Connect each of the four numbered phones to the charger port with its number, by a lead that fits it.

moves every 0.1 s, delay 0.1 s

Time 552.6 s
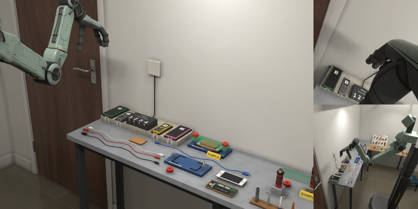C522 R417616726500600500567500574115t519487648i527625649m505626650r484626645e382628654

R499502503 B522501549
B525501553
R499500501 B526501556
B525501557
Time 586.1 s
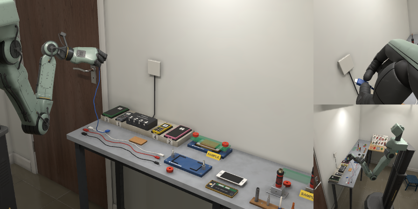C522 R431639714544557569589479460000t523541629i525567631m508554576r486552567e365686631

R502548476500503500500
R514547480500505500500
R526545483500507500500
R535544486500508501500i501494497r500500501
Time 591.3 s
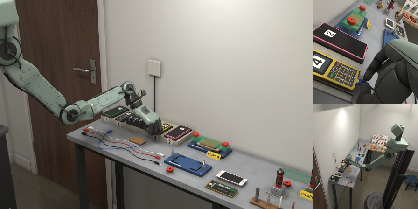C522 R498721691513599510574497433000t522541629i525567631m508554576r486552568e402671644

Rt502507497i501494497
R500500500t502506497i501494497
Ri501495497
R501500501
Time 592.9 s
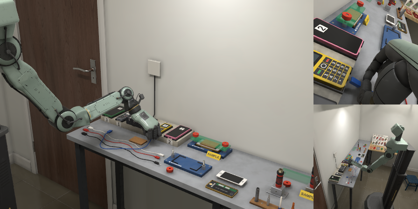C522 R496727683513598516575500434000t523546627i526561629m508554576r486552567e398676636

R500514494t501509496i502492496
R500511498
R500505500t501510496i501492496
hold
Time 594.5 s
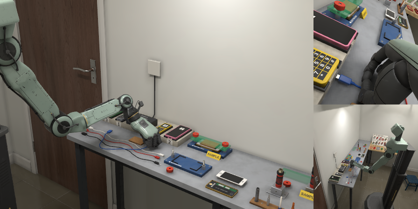C522 R496731677514598516575500434000t522548628i527560630m508554576r486552568e395679631

R498492495
R498485499
R498479502
R498479504
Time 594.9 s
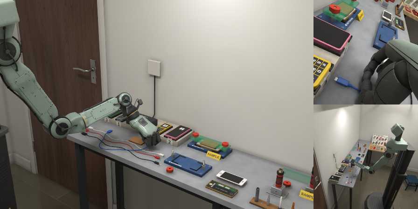C522 R495726676514598516575500434000t522548628i527560630m508554576r486552567e394680631

R499488503
Rt501506497i500495496m500500498r500500498
R500500500t500501499i499499499m500501497r500501497
Rt500499500i499501500m500500501r500499500
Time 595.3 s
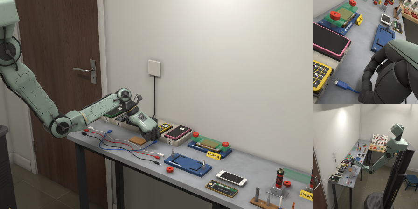C522 R495723677514598515575500434000t522548628i526561630m508555574r486553566e395679631

R500500500i500501500m500499503r500499502
R500501502t501496500i500506500m500499506r500498506
R501502505500501500500t501491500i499512500m499500508r500498506
R501503508t500489500i498514500m499500509r500497509
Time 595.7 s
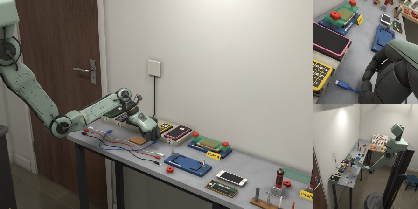C522 R495723678514598515575500434000t522544628i526567630m508554579r486550571e395679632

R501504509500501500500t500492501m500500507r500498508
R501503507500502500500m500499506r500499507
R500502504m500499504
Rm500499503
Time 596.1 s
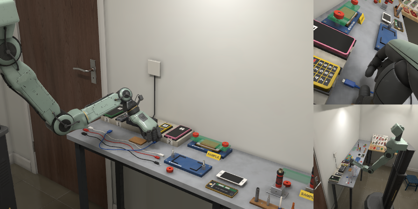C522 R495724681514598515574500432010t522536629i524577631m508553589r487548580e396678634

Ri500499500
Rt500501500
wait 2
R503503503
R505506506
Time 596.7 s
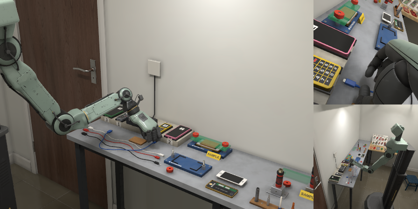C522 R496725682514598515574500432009t522537629i524577630m508552589r486548580e397677635

R507510509
R507512510
R505512507
R503510504
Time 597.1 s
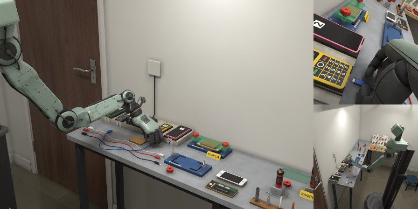C522 R498730685514598515574500432009t522537629i524577630m508552589r486548580e400675638

R500507501
R500503500
R500502500
hold
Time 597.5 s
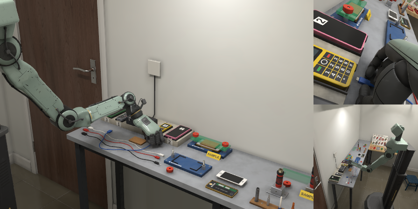C522 R499731685514598515574500432008t522537628i523576630m508552589r486548580e400674638

Ri499500500
hold
Ri499498500
Rt500503500i500495500
hold
Rt500503500i500495500
Ri500495500
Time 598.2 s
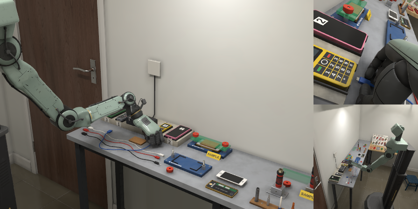C522 R499732685514598515574500432003t522539628i524572630m508552589r486548580e400674638

Rt500502500
Rt500502500i500495500
Rt500499500i500499499
Rt501504498i501495497m500500498r500500497
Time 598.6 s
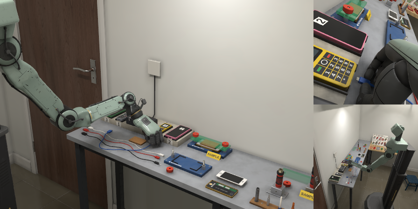C522 R499731685514598515574500432001t522540628i524568631m508552589r486548580e400674638

R499502500t501508496i502492495m500500496r500500496
Rt501509496i502491495
Rt501510496i502490495m500500496r500500496
Rm500500496
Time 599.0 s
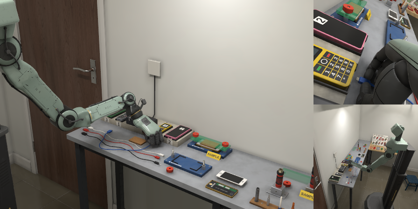C522 R499732685514598515574500432000t522541627i525568630m508553585r487548575e400675638

Rt501506498i501493497m500500496r500500497
R500501500t501507498i501492497m500500496r500501497
Rt501509497i501491496m500500496r500501497
R500499500t501510496i501490495r500501497
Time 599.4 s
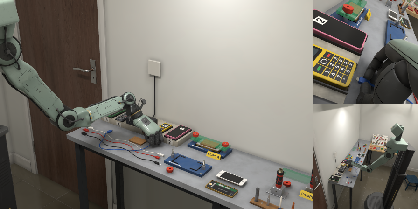C522 R499732685514598515574500432000t522541628i525567631m508553579r486549571e400675638

R500497500501500500500t501511496i502489495m500500497r500501497
R499491500502500499500t501509496i502491495m500501497r500501497
R499485500503500497500t501506498i501494497r500501498
R497483500507500494500t501504498i500495497m500501498r500502498
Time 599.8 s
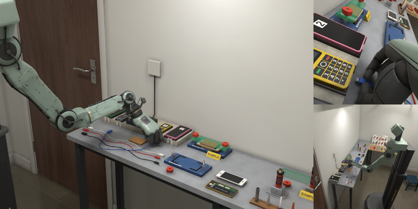C522 R498727686517597519574500432000t522541628i525567631m508554576r486551568e399676637

R495485500511500490500
R493490500515500486500t501505498i501494497
R492493501519500484500t501506498
R492495501519500484500t501508497i501492496
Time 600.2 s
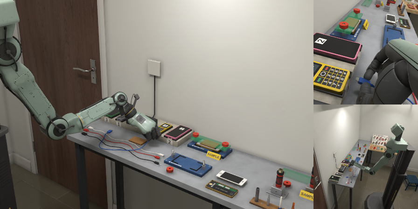C522 R496723687533586538574501432000t522541628i524567631m508554575r486552567e387683627

R493497501517500486500t501509496i502491495
R495499501513500490500t501510496i502490494
R497500501508500494500t502508497i502491495
R499500501504500497500t501505498i501494497
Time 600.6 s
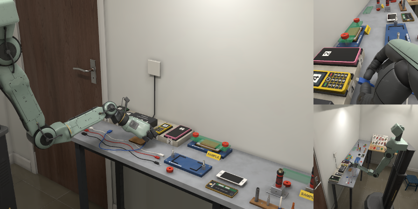C522 R495721688546571553574503433000t522541628i524567631m508554575r486552567e379687620

Ri501495497
hold
hold
R500500500496501503500
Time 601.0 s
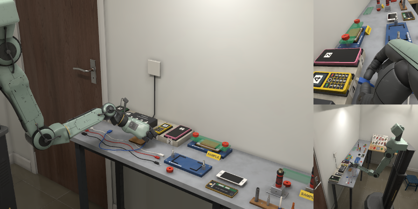C522 R495721688546570554574503433000t522541628i524568631m508554575r486552567e378687619

R500499500491501506500
R501498502485501511500i501494497
R502499503480501515500
R503498504478501517500
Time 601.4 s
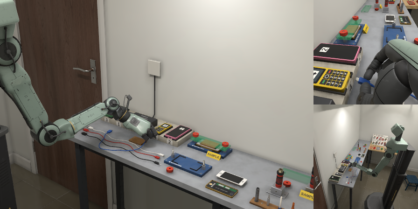C522 R495721688533588533573499431000t522541628i524568631m508554575r486552567e386684627

R503499503478501518500t501507498i501493496
R503500504480501516500t501508497i502491495
R503500505484501513500t501509496
R502501504491501507500t501510496i502489494
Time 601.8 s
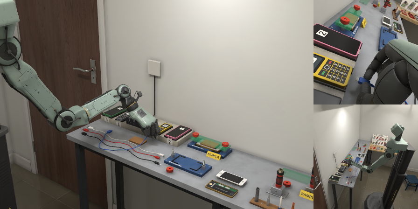C522 R495722688514599509572497431000t522542628i525568631m508554575r486552567e400673642

R502501503497500503500t502510495
R501501501499500501500t502509496i502490494
Rt501505498i501494496
Rt501504498i501495497
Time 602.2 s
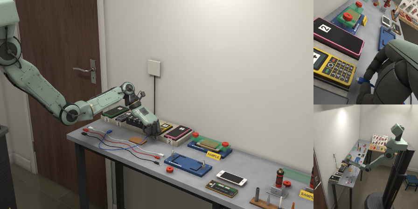C522 R495722689511599506572496431000t522541628i525567631m508554575r486552567e402671644

hold
hold
R502499502503496498500
R503499504505492496500
R503500504t500505498i501494497
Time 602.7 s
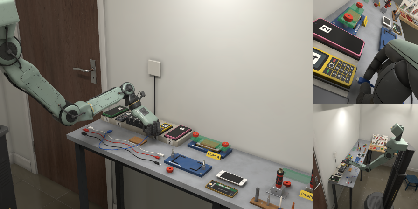C522 R496722690513599509575497434000t523541628i525567631m508554575r486552567e400673642

R502500503i501495497
R502500503497502502500
R501500502494505505500
R501499502493506506500i501494497
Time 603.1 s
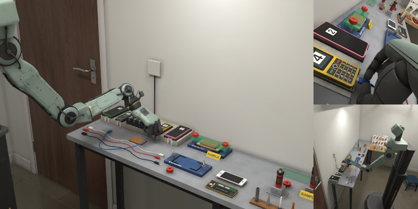C522 R497722691511599507574496433000t522541628i524568631m508554575r486552567e403670645

R501499502494505505500t501506498i501493496
R501499502499501500500t502507498i502492496
R501500502504497497500t503508497i502491495
R501501502504496497500t503509496i502490494
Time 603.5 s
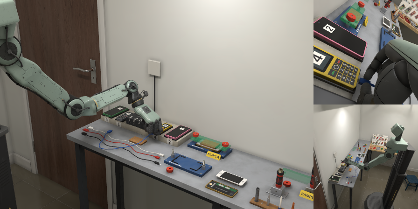C522 R497722691509599504573496432000t521542628i525568631m508554575r486552567e405668647

R501500502t503510496i502489494
hold
hold
hold
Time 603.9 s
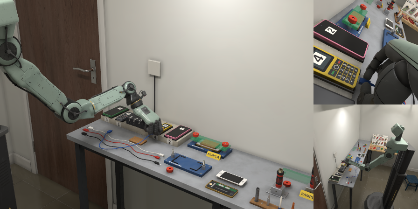C522 R497722691511599506574496433000t522542628i526568631m508554575r486552567e404669646

hold
hold
hold
hold
hold
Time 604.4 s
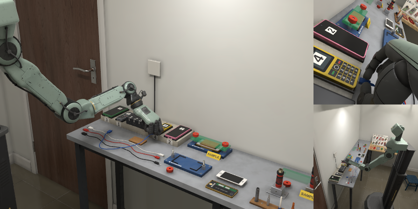C522 R497722691510599506574496433000t522542628i526568631m508554575r486552567e404669646

R501500503
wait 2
Rt504517492i503482489m500500501r500499502
Rt506526485i505475481
R502501503501502499500t506527484i506474480r500500501
R502501503502503498500t507528483i507473480
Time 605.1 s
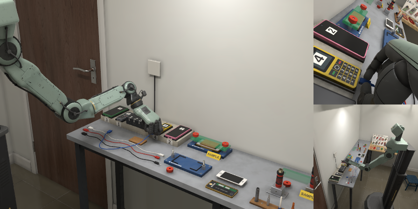C522 R497722691511599506574496433000t521542628i524568631m508554576r486551568e404669646

R502500504501504497500r500500499
R502500505500504498500r500500499
R503500506501503500500
R503500506502502502500
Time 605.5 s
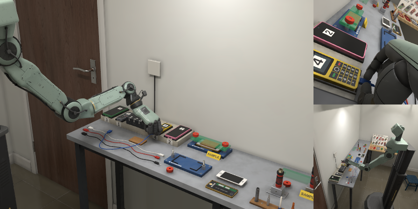C522 R498722692514599507569495428000t521542629i524568631m508554576r486552567e404668647

R503500506
R504500506500500500500
hold
hold
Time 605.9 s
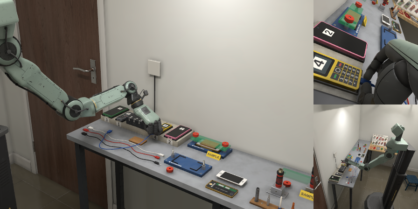C522 R498722692513599507568497427000t520543629i524568632m508554576r486552567e405667648

Ri507472478m500500499
R503499504t506522488i505478485
R502499503t502508497i502492496m500500499
R500499501t500499500i500501500m500500501
R500500501m500500501
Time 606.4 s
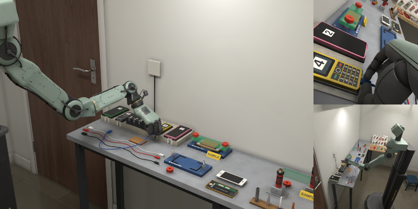C522 R498722692513599508569497427000t520543629i525568632m508554575r486552567e405667647

Rt500498500
R500498500i500501500
R498496498500499500500t501497500i500503500
R494494492503496499500t501494500i499508499m500499504r500499503
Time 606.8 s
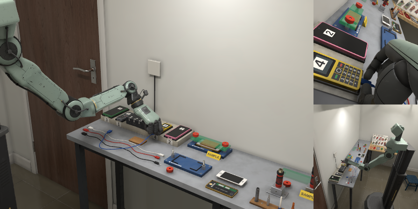C522 R498722693513599508569497428002t520541629i524570632m508554576r486552567e404668647

R491492486506494497500t501495500i499506499m500499508r500499506
R490493485506493497500t501498500m500498509r500499506
R492495488505494497500i500500499m500500507r500499507
R496497494503496498500t501501500m500500505r500499506
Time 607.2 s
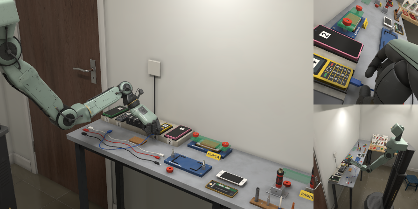C522 R494718688515597516575499434009t521536629i523576631m508552585r487550573e396677637

Rm500501504r500498505
Rr500499503
hold
hold
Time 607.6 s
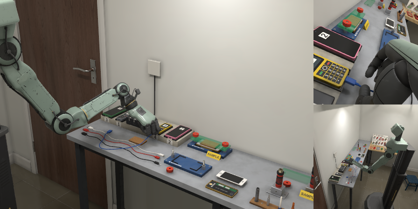C522 R494718687516597518577500436008t522537629i524576630m508553589r487549579e396678636

R498496500502501498500t500498500i500502500
R496492501504501495500t500497500
R489490503506501490500
R480489506510501485500
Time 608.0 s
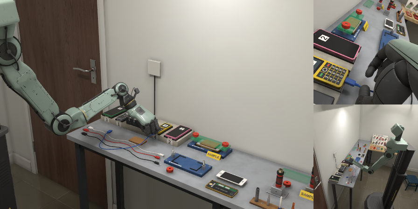C522 R492715688524594523576497435011t522535629i524578630m508553589r487549579e391680633

R468491511514500482500
R460494514517499480500
R455498516517499480500
R452501517516499483500
